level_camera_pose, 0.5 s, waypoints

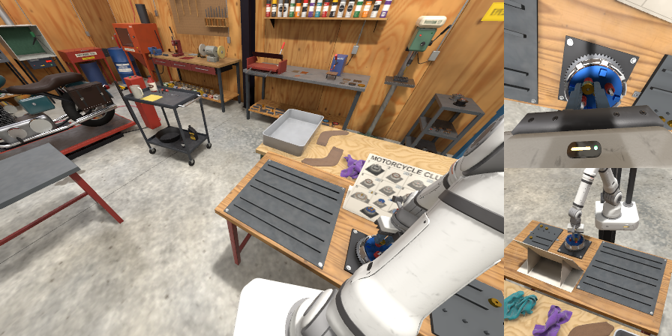R 491 629 282, 0 100 -1, 98 0 -21, 22. Base. Camera 1584, 0 68 74, 100 0 0
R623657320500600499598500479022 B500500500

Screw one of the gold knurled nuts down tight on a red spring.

R623657321500600499581499441033
